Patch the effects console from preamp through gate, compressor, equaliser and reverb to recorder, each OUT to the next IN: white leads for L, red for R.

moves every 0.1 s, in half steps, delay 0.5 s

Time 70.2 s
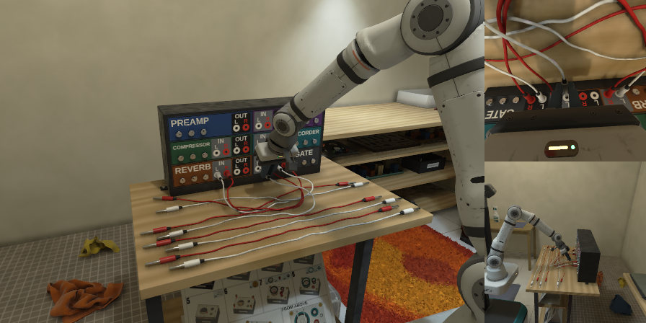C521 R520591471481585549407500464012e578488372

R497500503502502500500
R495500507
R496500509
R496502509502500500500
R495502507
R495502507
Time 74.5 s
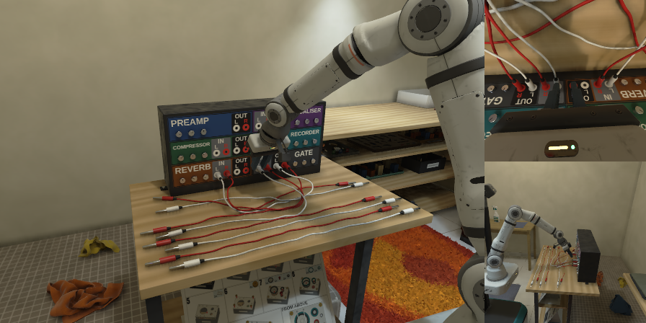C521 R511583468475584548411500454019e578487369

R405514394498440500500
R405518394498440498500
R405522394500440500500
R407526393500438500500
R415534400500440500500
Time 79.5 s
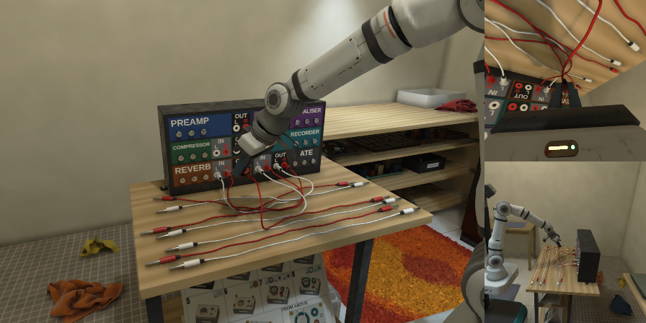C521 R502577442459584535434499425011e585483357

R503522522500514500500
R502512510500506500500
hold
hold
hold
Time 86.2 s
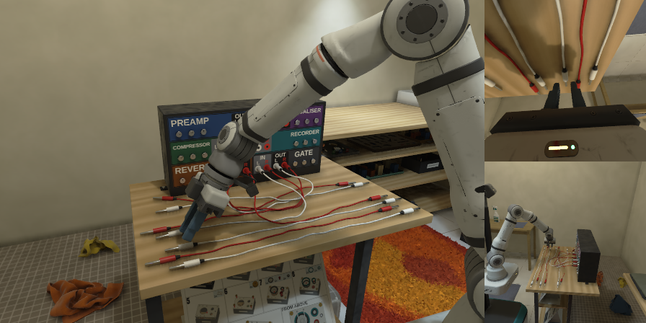C521 R470595398450585482535500406021e565490363

hold
hold
R500502498
R500502498500502500479
hold
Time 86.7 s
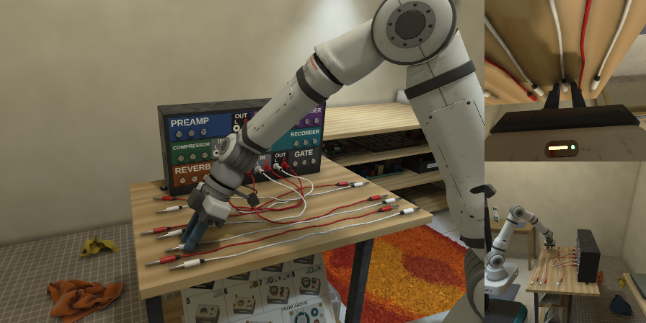C521 R470602398450585482535500406021e562491364

R500502498500500500500
hold
hold
hold
hold
hold
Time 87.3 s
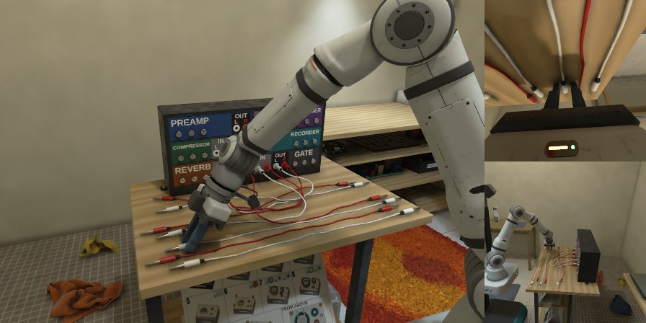C521 R470602398450585482534500406021e562491364

hold
hold
R500490498
R500474498500504500500
R502442502500516500500
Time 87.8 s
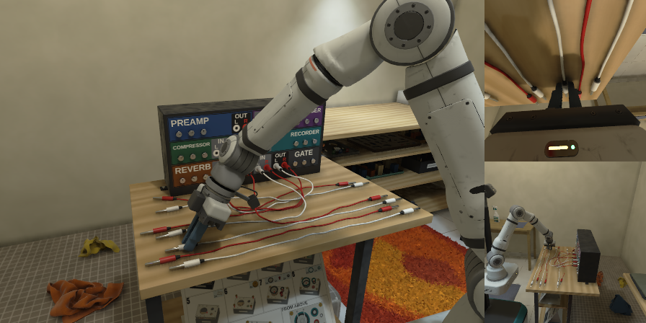C521 R470602398450585482534500406011e562491364

R508416508500530500500
R522400526500546500500
R538402545500554500500
R558420567500558500500
R571442583500560500500
R577466592500562498500
R578484596500560498500
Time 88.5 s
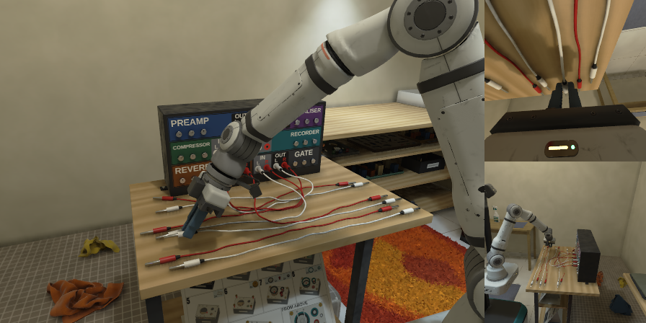C521 R471589400448585489520500402011e572486358

R574506603500560500500
R567520608502560500500
R555536609502562498500
R544546609500562498500
R530556602500560500500
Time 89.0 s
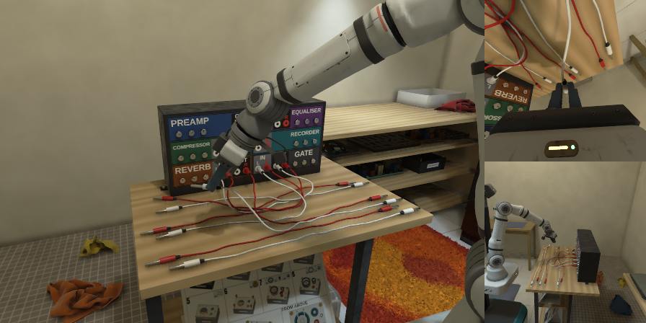C521 R487573420449585516470499405011e586482352

R520558592500560500500
R510554574502554500500
R505546558502548500500
R502534536500532500500
R500522518500516500500
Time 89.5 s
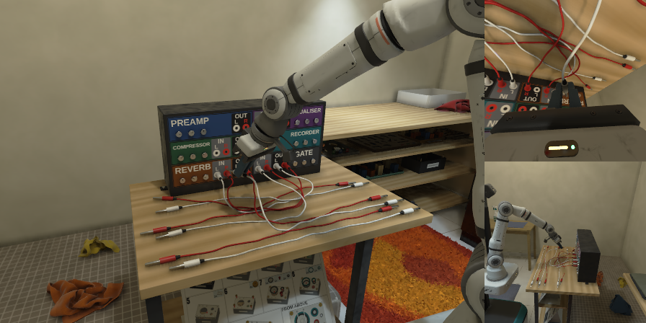C521 R502580447464585539426500433011e580485361

R501510506
R500506500
hold
hold
hold
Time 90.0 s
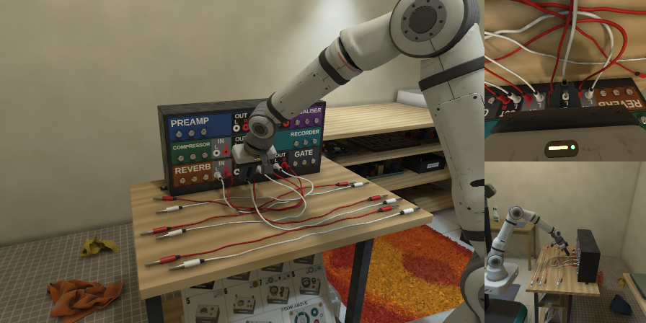C521 R503590463482585549406500465011e571490371

hold
R498502500
R497502505
R495502507
R495502507502502500500
R495502507
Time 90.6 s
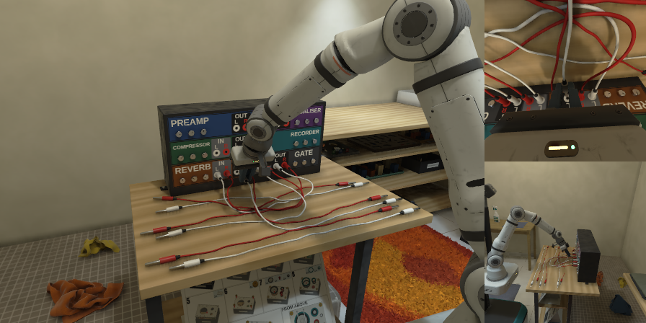C521 R503591464482585550406500466011e571490372

R495502507
R497500507
R497500507
R498502509
R498502509
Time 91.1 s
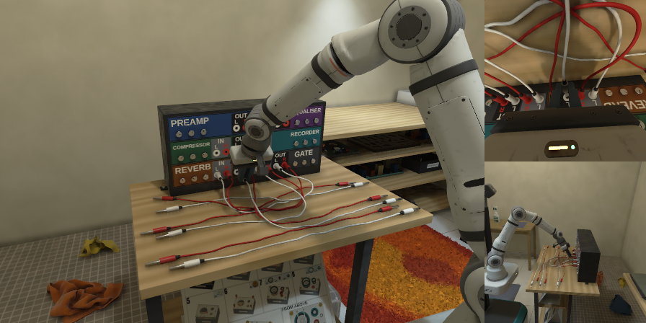C521 R502591467483585550406500467011e569491373

hold
hold
hold
R499500504
R497500513
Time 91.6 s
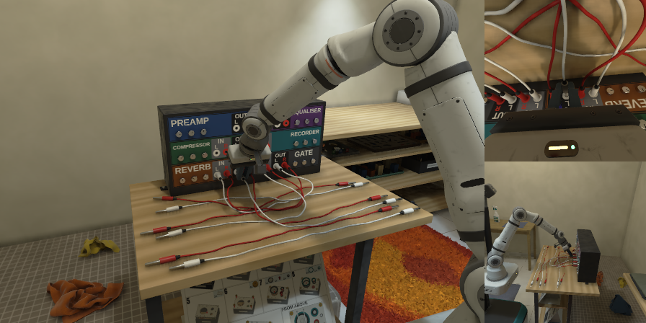C521 R501591469482585550406500466011e568492375

R494502520
R495502522
R495502522
R493502526
R493502526
R494502528
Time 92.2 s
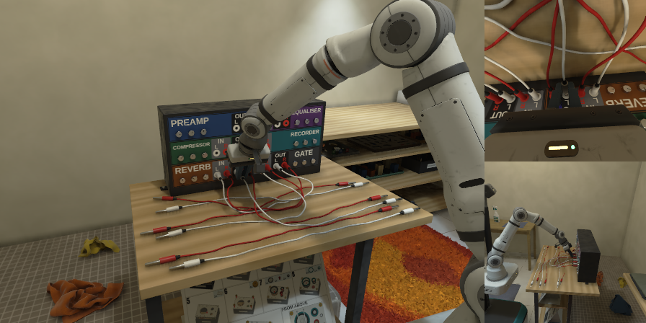C521 R500591471482585550406500466011e567493376

R495502522
hold
hold
R498502511
R502500500507500503510
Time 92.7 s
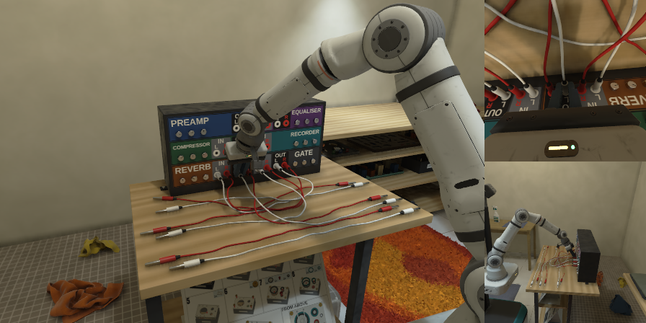C521 R499591475483586549406500466011e566495379

R503500497
hold
hold
R501500494
R505490487
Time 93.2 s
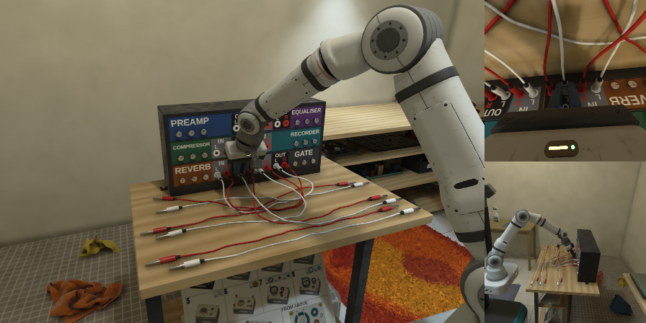C521 R499591475483586549406500466011e566495379

R516478478500502500500
R544462468500508500500
R577456459500516500500
R612458459500532500500
R635472462500548500500
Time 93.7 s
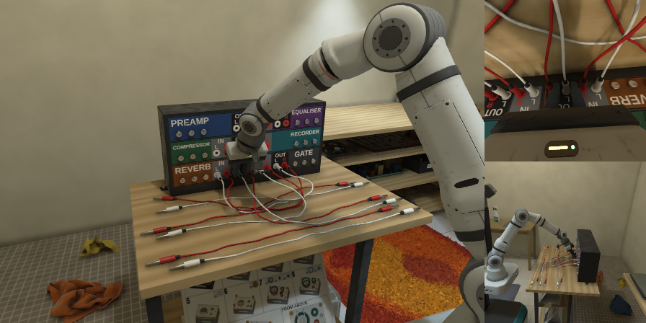C521 R500591474482585550406500466021e567494378

R647486468500556500500
R651494469500560498500
R651502469500560498500
R651508469500560498500
R653512469500560500500
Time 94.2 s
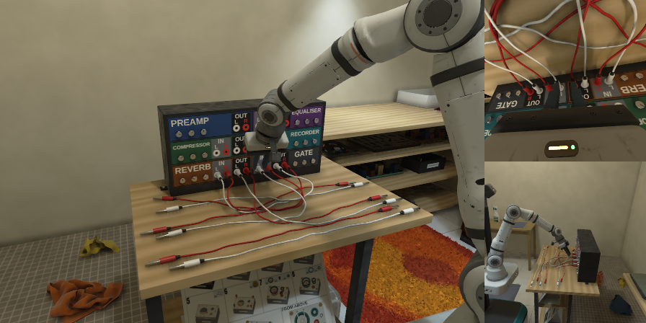C521 R521581466492585553401500486021e580486365

R653516471500560500500
R653520469500560500500
R648524468498560498500
R638530468498560498500
R625534471500560500500
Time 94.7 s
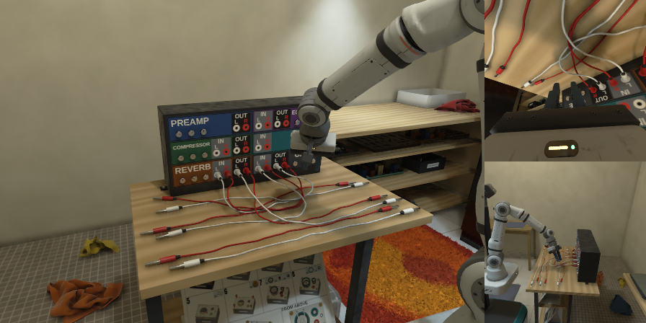C521 R559581459519585550407500536021e591482356

R603536473500560500500
R577534477500556498500
R548530483500544498500
R526522488500530498500
R512512491500516500500
